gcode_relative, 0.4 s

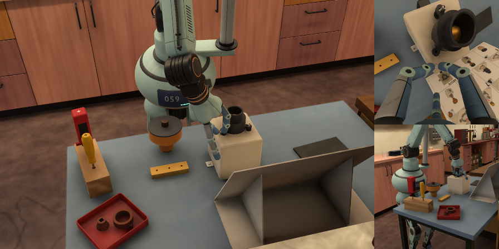R 443 121 174, -13 39 -91, 69 69 20, 58, tips 0 -13 147, 12 5 148, -74 43 146. Base. Camera 1325 11 886, -79 2 -61, 4 100 -3

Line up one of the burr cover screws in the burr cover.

G91 G1 X-8.3 Y0.7 Z0.4 A-5.2 B9.3 C-11.8 S56.1
